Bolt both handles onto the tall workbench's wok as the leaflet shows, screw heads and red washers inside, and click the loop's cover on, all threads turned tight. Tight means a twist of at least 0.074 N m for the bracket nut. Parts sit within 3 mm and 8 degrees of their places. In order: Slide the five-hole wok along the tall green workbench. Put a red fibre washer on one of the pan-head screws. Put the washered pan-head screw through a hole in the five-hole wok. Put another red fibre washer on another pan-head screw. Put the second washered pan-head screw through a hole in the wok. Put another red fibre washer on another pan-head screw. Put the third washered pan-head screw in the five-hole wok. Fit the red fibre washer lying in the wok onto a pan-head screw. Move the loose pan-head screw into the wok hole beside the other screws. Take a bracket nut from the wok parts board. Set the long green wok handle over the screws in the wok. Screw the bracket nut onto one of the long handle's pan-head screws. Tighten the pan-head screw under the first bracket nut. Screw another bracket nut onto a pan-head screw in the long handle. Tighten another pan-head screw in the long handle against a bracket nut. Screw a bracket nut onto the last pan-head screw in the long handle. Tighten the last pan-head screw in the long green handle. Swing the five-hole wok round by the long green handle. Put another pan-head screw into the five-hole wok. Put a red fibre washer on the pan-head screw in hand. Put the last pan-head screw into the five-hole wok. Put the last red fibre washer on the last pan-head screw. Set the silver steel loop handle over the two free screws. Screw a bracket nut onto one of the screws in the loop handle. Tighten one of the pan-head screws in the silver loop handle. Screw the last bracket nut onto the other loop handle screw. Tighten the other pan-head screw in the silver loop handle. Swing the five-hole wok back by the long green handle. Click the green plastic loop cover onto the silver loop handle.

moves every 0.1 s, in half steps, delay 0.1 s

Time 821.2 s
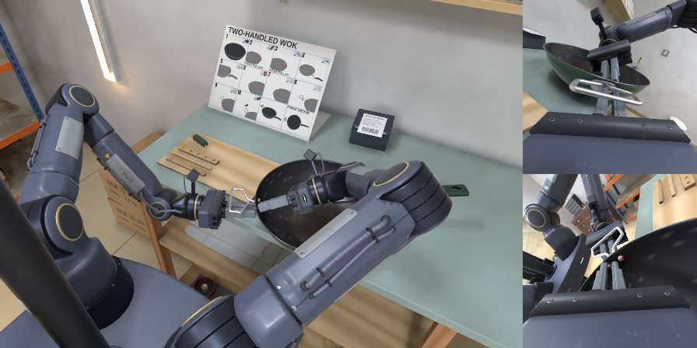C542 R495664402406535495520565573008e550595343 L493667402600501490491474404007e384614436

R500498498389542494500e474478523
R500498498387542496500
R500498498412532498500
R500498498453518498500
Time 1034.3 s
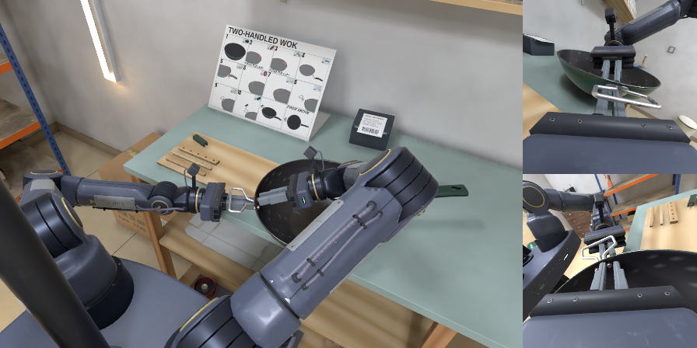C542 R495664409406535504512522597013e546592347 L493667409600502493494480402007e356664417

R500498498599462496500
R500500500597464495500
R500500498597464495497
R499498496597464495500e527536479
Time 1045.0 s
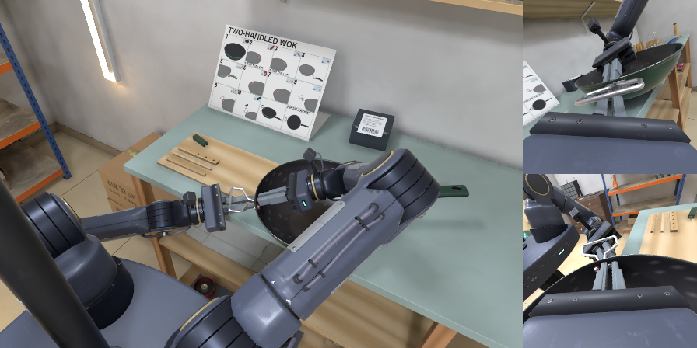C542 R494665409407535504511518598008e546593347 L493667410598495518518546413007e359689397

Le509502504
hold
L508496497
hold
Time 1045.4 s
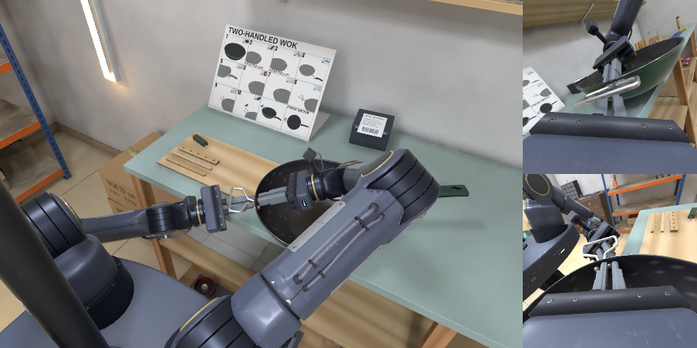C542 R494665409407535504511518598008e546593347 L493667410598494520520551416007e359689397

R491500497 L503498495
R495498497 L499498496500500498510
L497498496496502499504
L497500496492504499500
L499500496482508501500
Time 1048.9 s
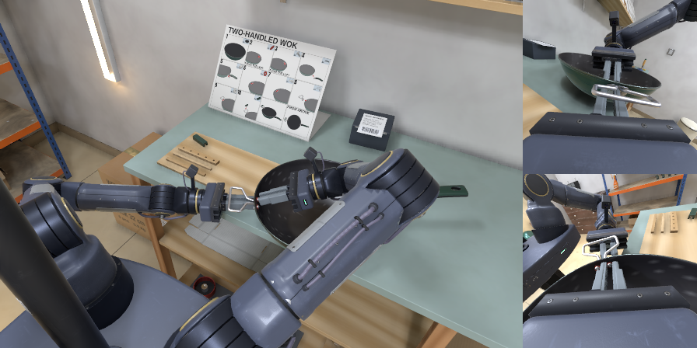C542 R495664409406535503510518598009e546593347 L492667409600498494494482402011e356667415

R500500498500500500497
hold
hold
R498500498
R494500499 L504498497
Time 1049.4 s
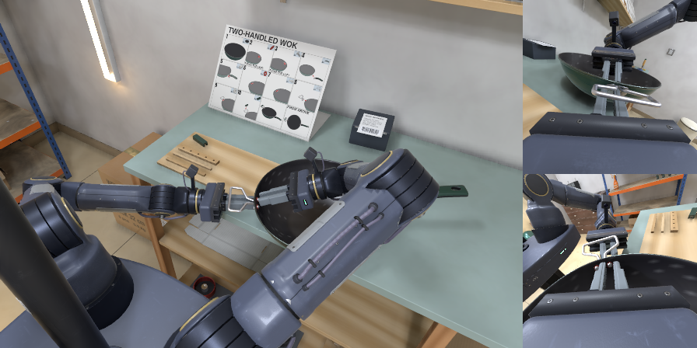C542 R495664409406535503510518598010e546593347 L492667409600498494494482402011e356667415

R489502498 L508496499
R489502498 L510496498
hold
R491500497500500500496 L508494497500500498489
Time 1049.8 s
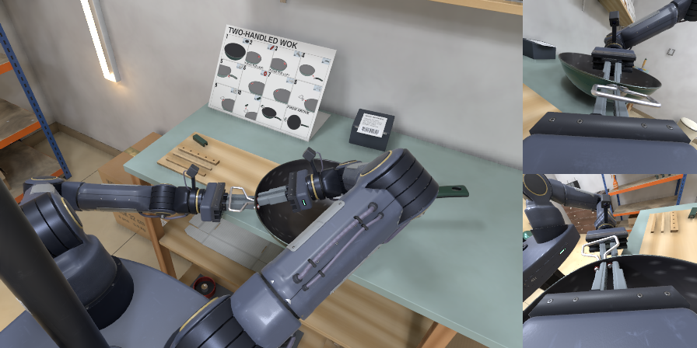C542 R494665409406535504511518598010e546593347 L493667409600498494494482402011e356667415

hold
hold
hold
R489502496
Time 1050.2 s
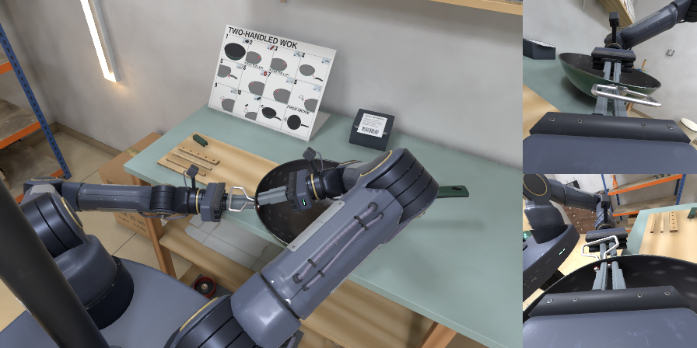C542 R494665409407535504511518598008e546593347 L493667409600498494494482402008e356668415

hold
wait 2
L508494497510496500500
L508494499520494500500
L508494499524492500500
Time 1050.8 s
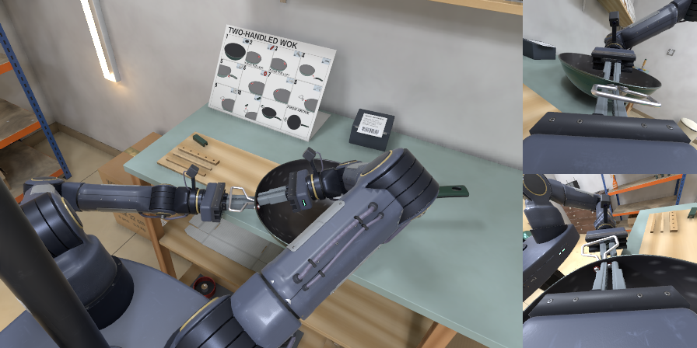C542 R494665409407535504511518598008e546593347 L493667409600498495495484402008e356668415

L508494499524490498500
L508496499524490498500
L508496499524492500500
L508496499524492500500
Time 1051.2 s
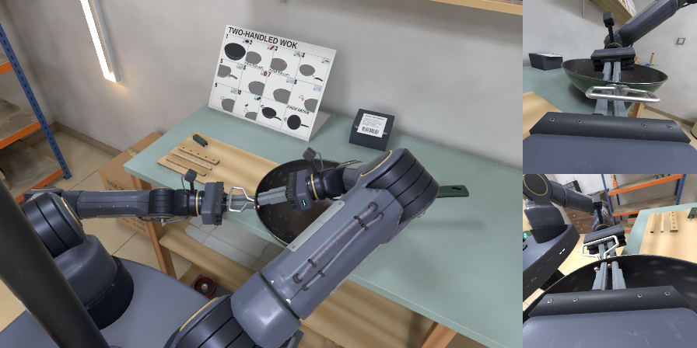C542 R494665409407535504511518598008e546593347 L493667409600498501501500400008e356674411

L508496499524490500500
L508496497524490500500
L508496497524492500500
L508496499524492500500
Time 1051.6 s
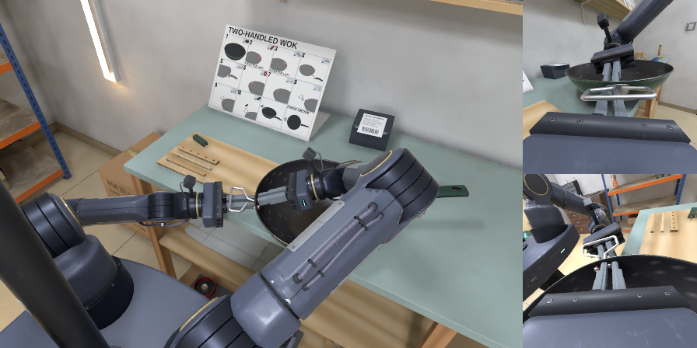C542 R494665409407536504511518598008e546593347 L493667410600498507507516402008e357678407

L508498499522492500500
L508498497514494499500
hold
hold
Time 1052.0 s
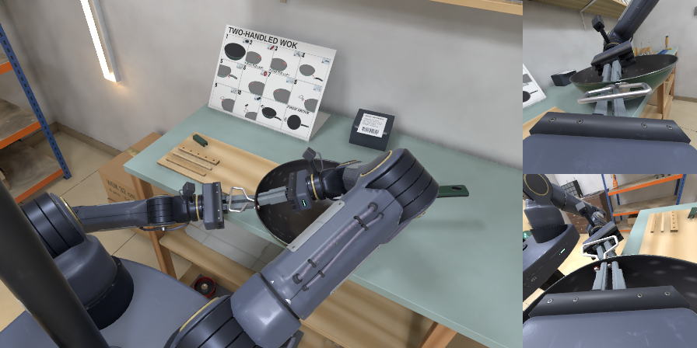C542 R494665409407536504511518598008e546593347 L493667410599497512512530405008e357682403

R491500497 L506498497502500500510
R492500499 L506500497502500500503
hold
L504500497498502500500
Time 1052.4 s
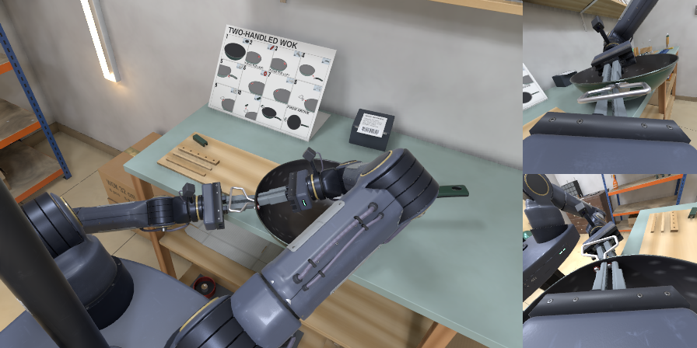C542 R494665409407535504511518598008e546593347 L493667410599496512512531406008e358683403

L505498495486506501500
L503498495476510500500
L503498495467512500500
L503496495464514500500
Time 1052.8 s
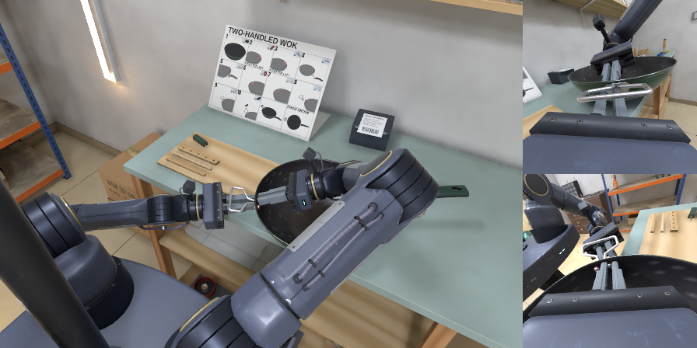C542 R494665409407535504511518598008e546593347 L493667410600497509509522403011e357680405

L503496495464514500500
L503496495464514500500
L503496495465512498500
L503496495467512500500
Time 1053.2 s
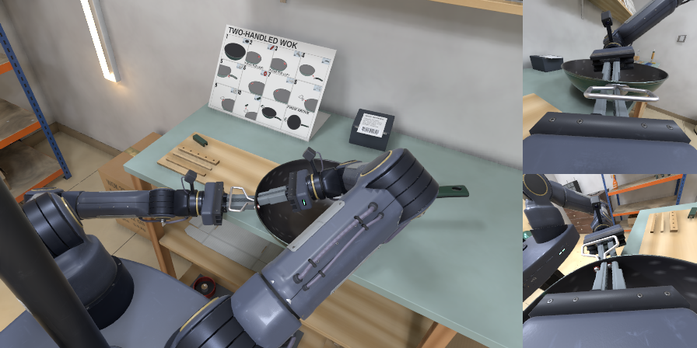C542 R494665409407535504511518598008e546593347 L493667409600499499499497400011e356672412

L504496497480506500500
hold
L502496498498500498490
hold
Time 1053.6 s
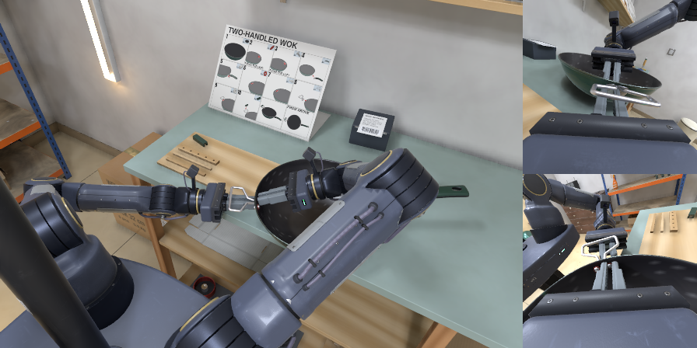C542 R494665409407535504511518598008e546593347 L493667409600498495494482402011e356668415

hold
L504496497502500500500
hold
hold
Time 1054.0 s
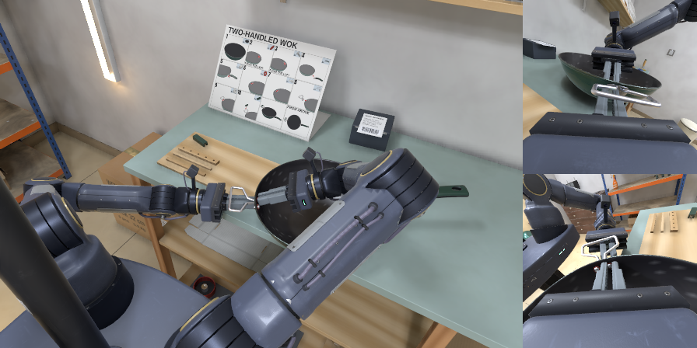C542 R494665409407535504511518598008e546593347 L493667409600498495494482402008e356668415

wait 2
L504494497500500500510
L504494497500500500503
L504496497496502501500
L504496497488506502500
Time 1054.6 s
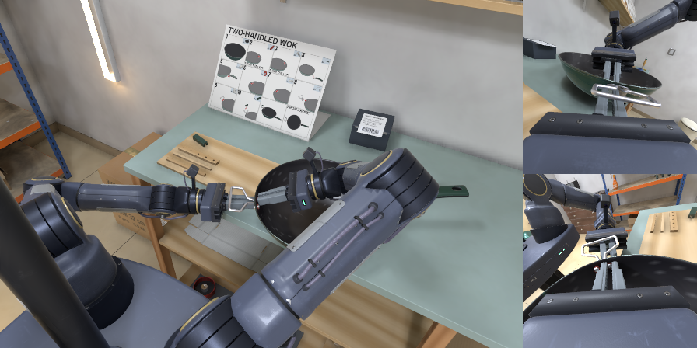C542 R494665409407535504511518598008e546593347 L493667409600499495494482402008e356668415

L502496498481510506500
L502496498479512508500
L504496497483508507500
L504496497491504504500
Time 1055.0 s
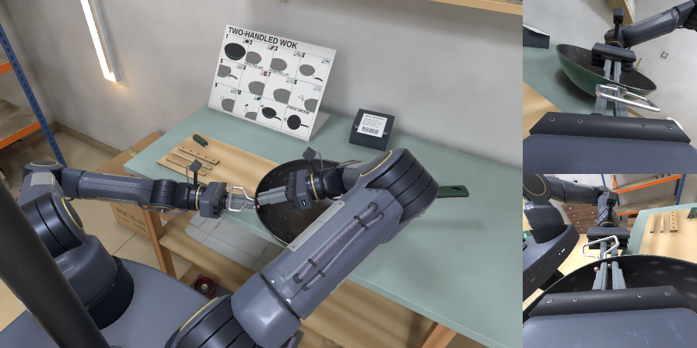C542 R494665409407535504511518598008e546593347 L493667409599501488489469406011e357659420

hold
L504496499
hold
hold
L504496499500500500489
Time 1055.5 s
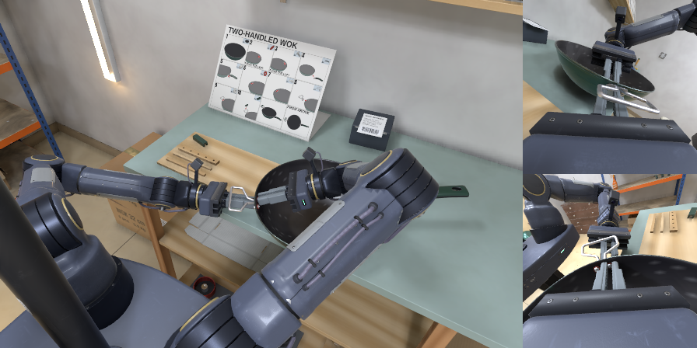C542 R494665409407535504511518598008e546593347 L493667409599502486488466407011e357655422

hold
hold
hold
hold
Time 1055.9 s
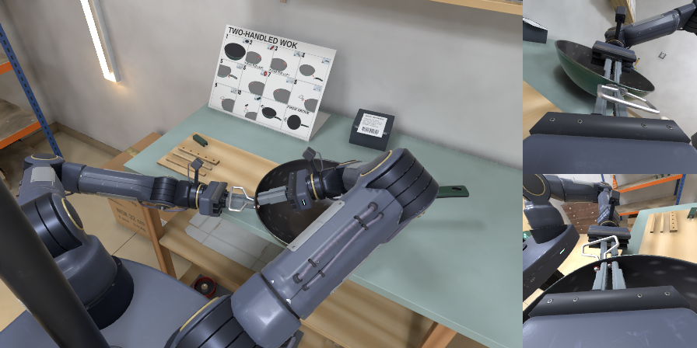C542 R494665409407535504511518598008e546593347 L493667409599503486488466407008e357655423

hold
L504496497506496499500
L504496499514494498500
L504496499522492498500
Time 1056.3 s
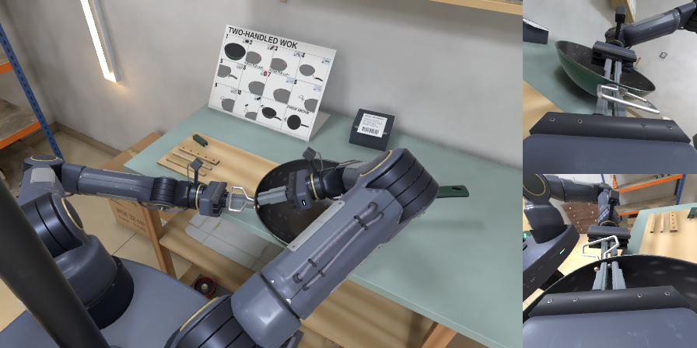C542 R494665409407535504511518598008e546593347 L493667409599503488489468406007e357656422

L504496499524492500500
L504496499524490500500
L504496499524490498500
L504496499524490498500
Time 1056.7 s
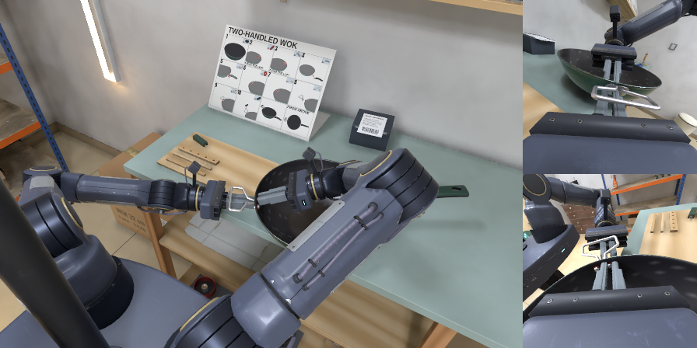C542 R494665409407535504511518598008e546593347 L493667409600504494495483402007e356662419

L504496499524492500500
L504496499520494500500
L504496497512496500500
hold
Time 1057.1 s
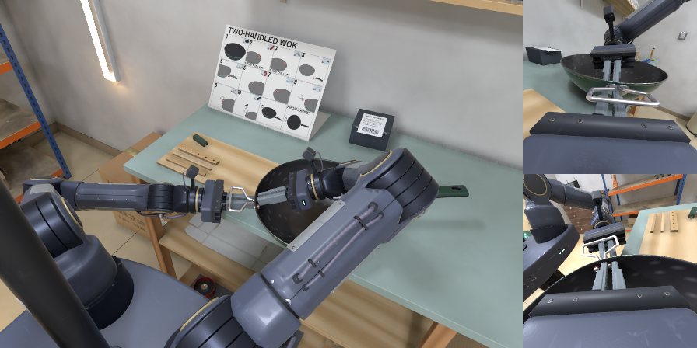C542 R494665409407535504511518598008e546593347 L493667410600505499499497400008e356667415

hold
L504498497510498498500
L504498497516494499500
L504498497520492498500
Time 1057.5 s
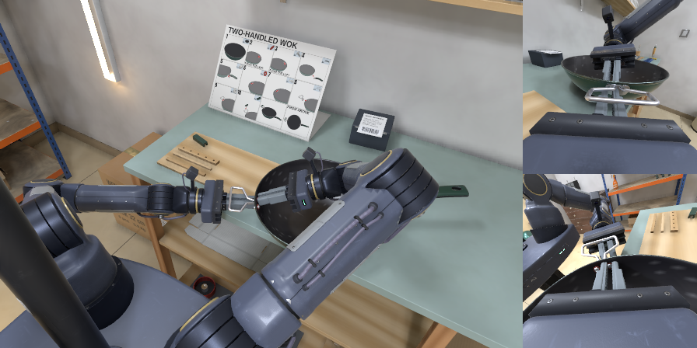C542 R494665409407535504511518598008e546593347 L493667410600504501501501400008e356669414

L504498497518494501500
L506498497512496500500
hold
L506498497
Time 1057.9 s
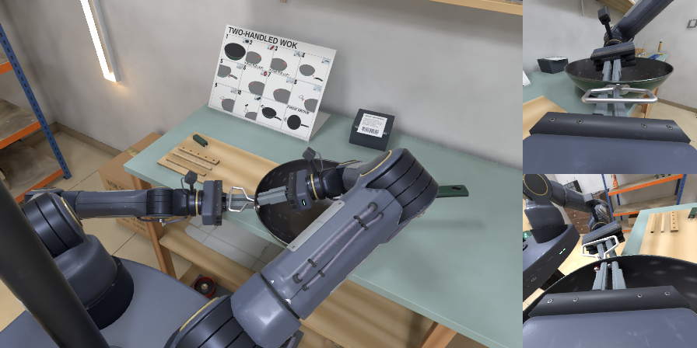C542 R494665409407535504511518598008e546593347 L493667410600504506505510401008e356673411

hold
R494500499500500502505 L504498497502500500510
L504498497498502500503
R498498498 L502500498496502501500
R500498498 L501500494498502500500
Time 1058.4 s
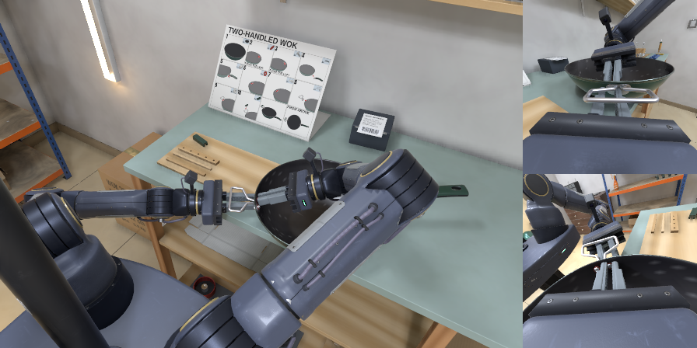C542 R494665409406535504510518598012e546593347 L493667410600504505504510401018e356673411

R502496498 L499500496504498499500
R504496497 L496500499
R508496499 L494502499
R508496499 L492504499494504501500
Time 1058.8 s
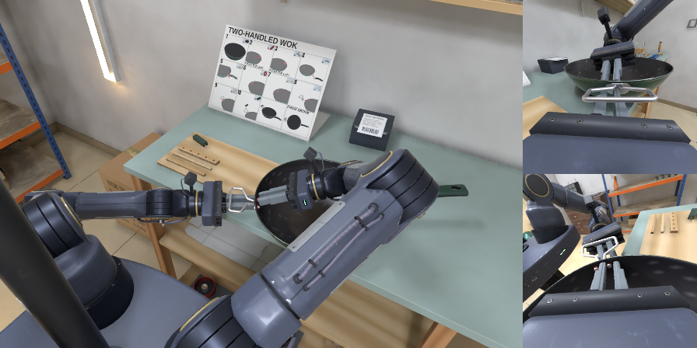C542 R495664409406535503510518598013e546593347 L492667410600504505505511401011e356674411

R508496499 L491506496488506500500
L491504485485506495500
L495500472486504488500
R500498498 L498496466492504489500
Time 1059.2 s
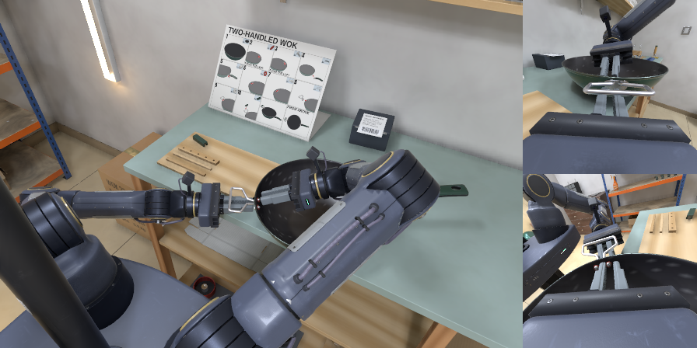C542 R496664409406535504510518598013e547593347 L491669408600502502502503400011e354672411

L503496469497502494500
L504496479498502498500
L506496491496502501500
L506494497
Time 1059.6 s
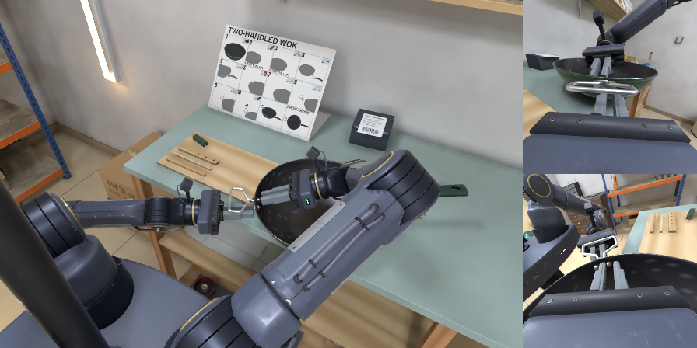C542 R496664409406535504510518598013e547593347 L491668403600498500500499400011e355678406

L506494499
L504496499
L504498497
L502498498
